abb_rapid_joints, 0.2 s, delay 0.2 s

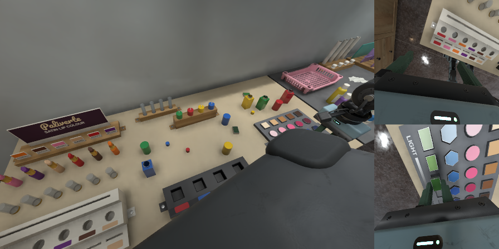R joints 107 127 -94 123 -91 72 -84, 193 -584 829, 2 1 -100, 98 -18 1, 22. L joints 26 102 20 135 -71 93 -133, 335 369 978, 0 0 -100, 0 -100 0, 110. Torso joints 357. Base. Head -32 50. Camera 197 -41 1254, 55 -34 -77, -53 -85 0
T_ROB_R: MoveAbsJ [106.6,127.3,-94.0,123.4,-90.9,71.8,-84.0], vmax, fine, tool0;
T_ROB_R: g_MoveTo 21.5;
T_ROB_L: MoveAbsJ [26.4,101.6,19.6,134.6,-71.0,92.5,-132.5], vmax, fine, tool0;
T_ROB_L: g_MoveTo 110.0;
Set_torso [357.4];
Set_base [0.0,0.0,0.0];
Set_head [-32.1,50.0];

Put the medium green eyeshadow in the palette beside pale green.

T_ROB_R: MoveAbsJ [106.4,126.7,-95.4,122.9,-91.7,70.5,-83.7], vmax, fine, tool0;
T_ROB_R: g_MoveTo 19.4;
T_ROB_L: MoveAbsJ [26.3,101.7,19.7,134.6,-71.0,92.4,-132.5], vmax, fine, tool0;
